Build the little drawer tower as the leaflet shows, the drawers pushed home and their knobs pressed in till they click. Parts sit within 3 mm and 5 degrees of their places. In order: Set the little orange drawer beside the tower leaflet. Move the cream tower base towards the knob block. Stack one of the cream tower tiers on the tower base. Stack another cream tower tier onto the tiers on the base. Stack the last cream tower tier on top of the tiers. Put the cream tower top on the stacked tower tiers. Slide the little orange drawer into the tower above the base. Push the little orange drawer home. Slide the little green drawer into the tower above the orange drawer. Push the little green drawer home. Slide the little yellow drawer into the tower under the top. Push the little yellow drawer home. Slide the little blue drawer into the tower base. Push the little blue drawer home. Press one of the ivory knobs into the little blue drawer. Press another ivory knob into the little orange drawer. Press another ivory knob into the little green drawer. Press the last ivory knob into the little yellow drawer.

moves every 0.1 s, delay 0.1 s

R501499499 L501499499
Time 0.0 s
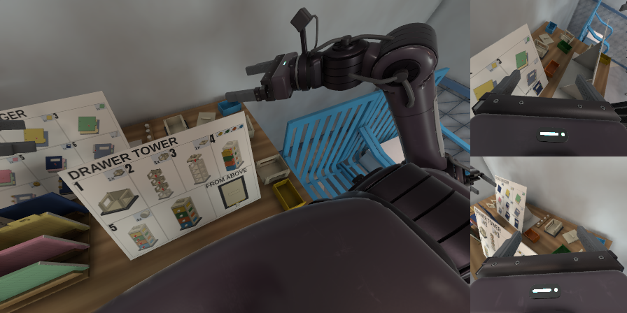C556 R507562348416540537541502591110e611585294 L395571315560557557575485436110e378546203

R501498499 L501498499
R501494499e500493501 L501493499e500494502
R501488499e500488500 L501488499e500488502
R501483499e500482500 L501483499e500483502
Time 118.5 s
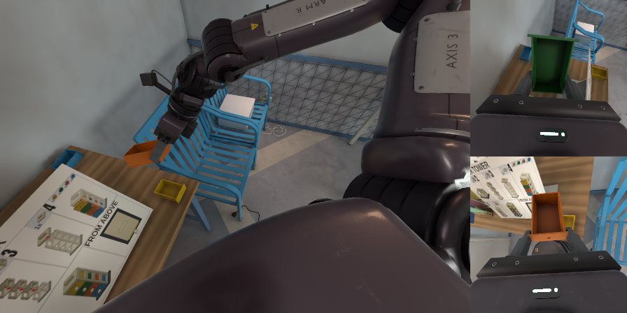C556 R456592320443578475501531595067e569513327 L357582280506561579600500493057e394563167

R509484512519465509500e502498498
R509484512518465510500e500496498
R509483511517466510500e499496498
R510483511517466511500e497493496
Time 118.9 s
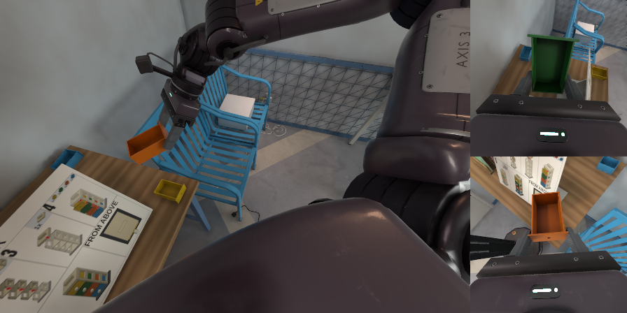C556 R460585325448579467449502586067e571512326 L357582280506561579600500493057e394563167

R510484512517466511500e496495498
R509485511515469510500e494494498
R508488508512474509500
R506491506509481506500
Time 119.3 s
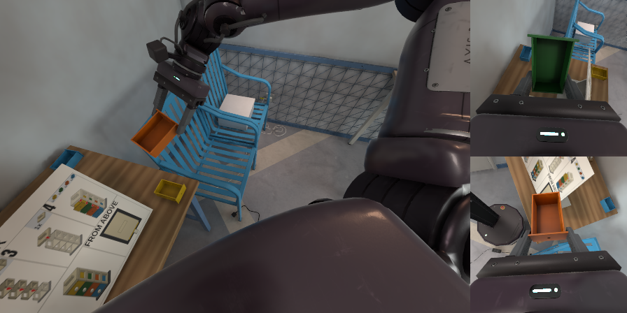C556 R463578330453579462417475550067e570509324 L357582280506561579600500493057e394563167

R504494504506488504500
R502497502503494502500
R502498500
hold
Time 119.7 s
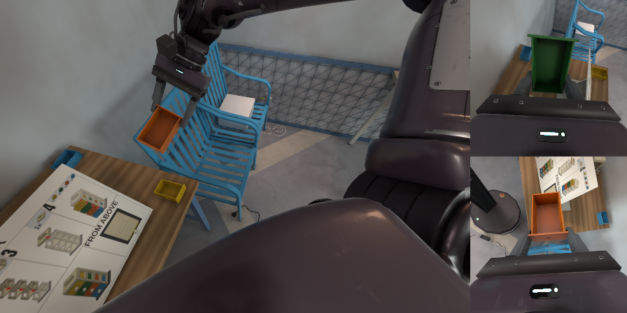C556 R464576332455580460412467534067e569506323 L357582280506561579600500493057e394563167

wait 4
L502499500
hold
hold
hold
B501502503
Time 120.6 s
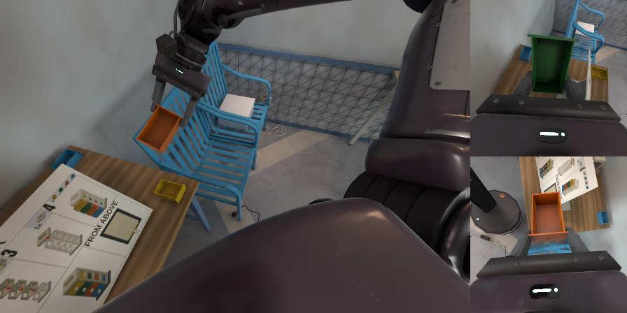C556 R464576332455580461412467534067e569506323 L357582280506561579600500493057e394563167

B503507513
L501499499 B505514527
R498500499 B508522540
B510528551
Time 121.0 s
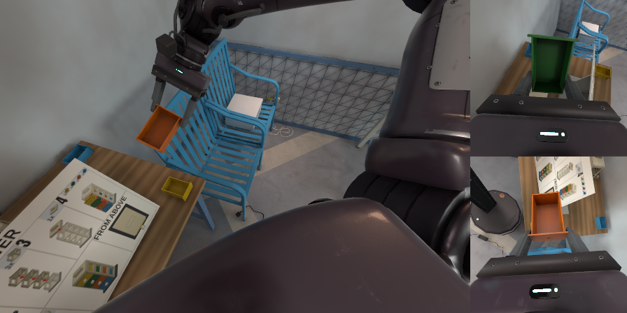C556 R464576332454580460412467534067e570506321 L356582280506562579600500493057e392563168

B512533561
B512537568
B513539572
B513540573
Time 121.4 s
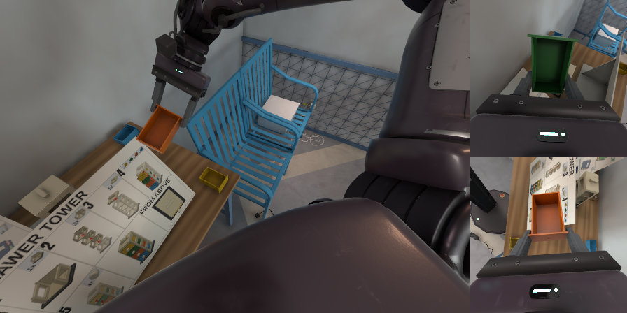C556 R464576332455580460412467534067e574506321 L357582279506562579600500493057e395563170

B513538571
B512536567
B511532560
B509527550
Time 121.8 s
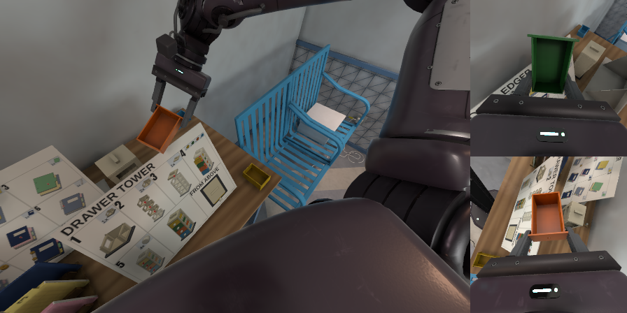C556 R465576332455580461412468534067e574506321 L357582279506561579600499493057e395563169

B508521539
B505514526
B502506512
hold
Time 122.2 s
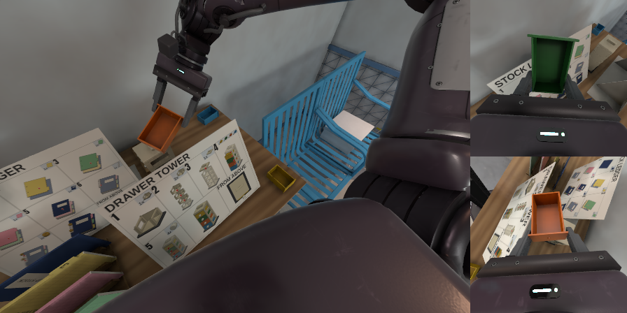C556 R465576332455580461412468534067e572506323 L358582280506561579600499493057e396563168

hold
hold
hold
hold
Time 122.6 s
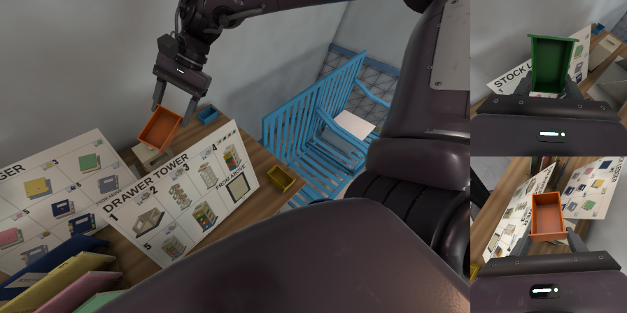C556 R464576332455580460412467534067e568506323 L357582280506561579600500493057e393563166

hold
hold
hold
hold
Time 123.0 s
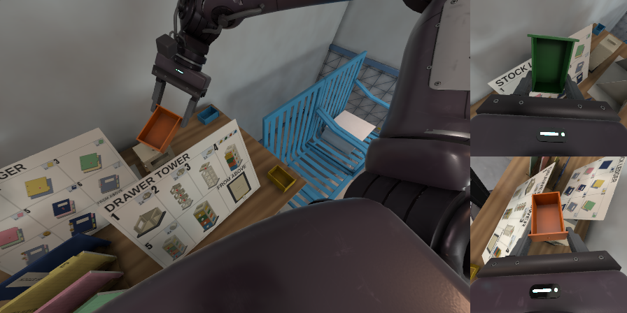C556 R464576332455580461412467534067e569506323 L357582280506561579600500493057e394563167

R502494507498501501500
R502489517496502501500
R503483527494504501500
R504479535493505501500
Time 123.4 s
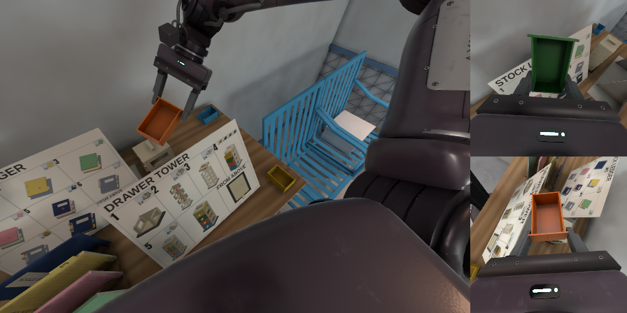C556 R465573337453578458413468538067e569507323 L357582280506561579600500493057e394563167

R506481536491506500500
R508486533490508499500
R509494529489510498500
R511502524488511497500
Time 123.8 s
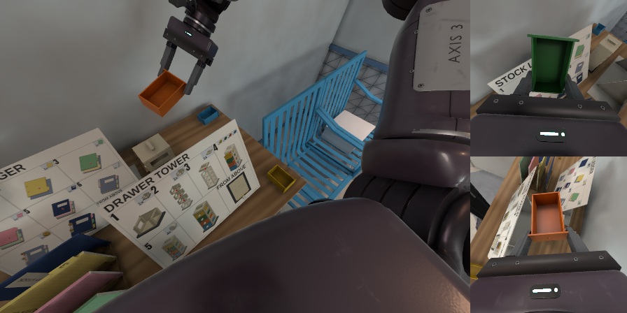C556 R467566352449572453418475551067e566509325 L357582280506561579600500493057e394563167

R512509518488511496500
R511515514490510495500
R507523510492508496500
R504531507493507497500
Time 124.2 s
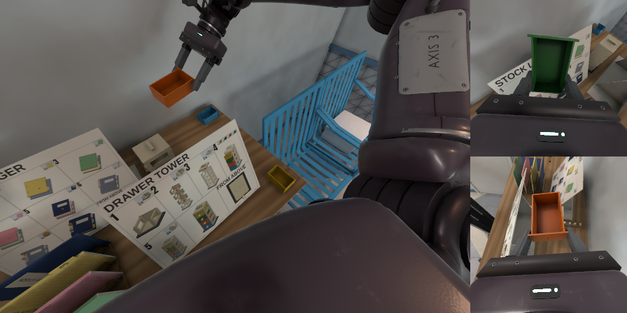C556 R471571360446567450426490566067e565514329 L357582280506561579600500493057e394563166

R502539505495505498500
R499543504496504499500
R497546502497503499500
R497547501
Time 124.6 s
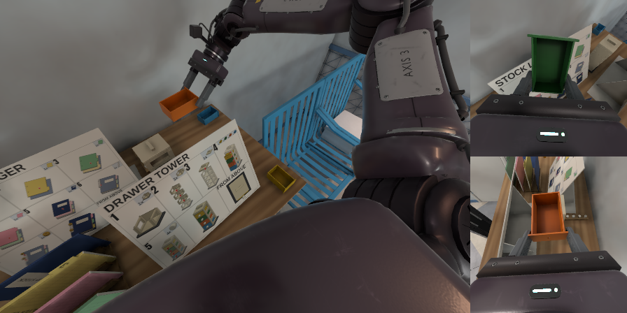C556 R471589363444565448431498572067e563523333 L357582280506561579600500493057e394563166

R496547500499501500500
R495546499
R495547499500501500500
R495547499
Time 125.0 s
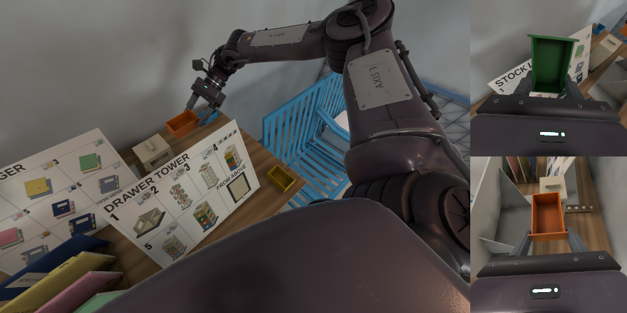C556 R468610363444564448431499573067e559534336 L357582279506561579600500493057e394563166

R495547500
R495546500500501500500
R495546499
R495544499
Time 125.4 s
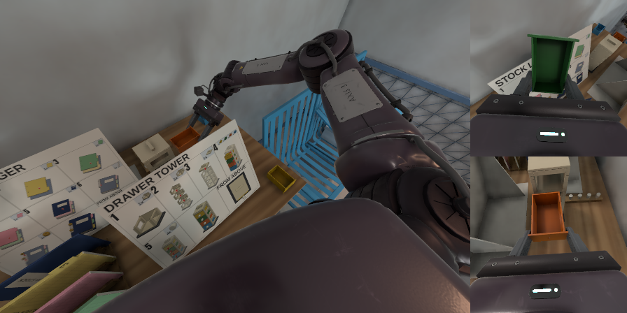C556 R465631363444564448432500573067e552546338 L357582279506561579600500493057e394563166

R496535499
R498523499
R500511499500501500500
hold
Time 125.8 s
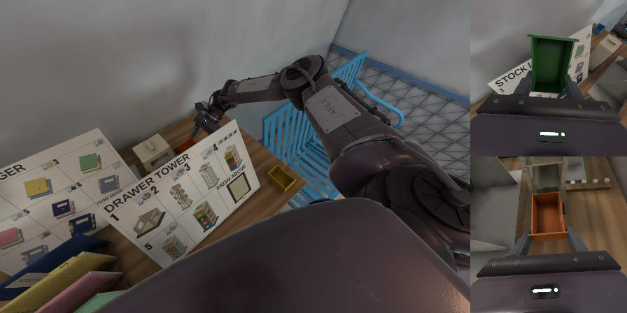C556 R463645363444564448432500574067e546557337 L357582279506561579600500493057e394563166

hold
hold
hold
hold
R498498500499499501500
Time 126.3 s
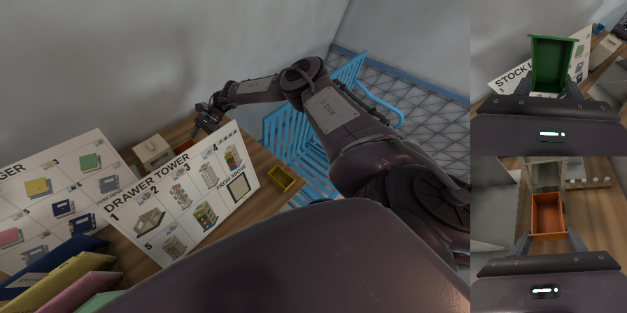C556 R463645363443564448433500574067e545557338 L357582279506561579600500493057e394563166

R496498499
R495499497499499500500
R496499495
R497499494
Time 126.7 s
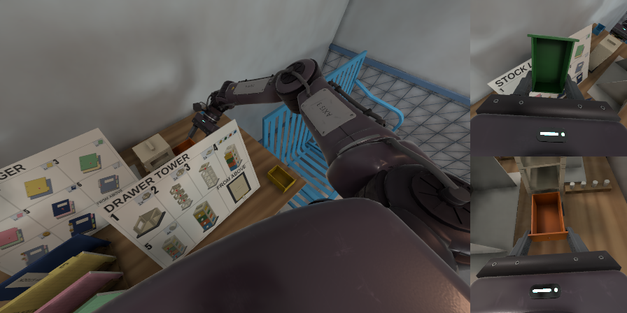C556 R461645362444563447432501573067e543558337 L357582279506561579600500493057e394563166

R497499495
R499499497
hold
hold
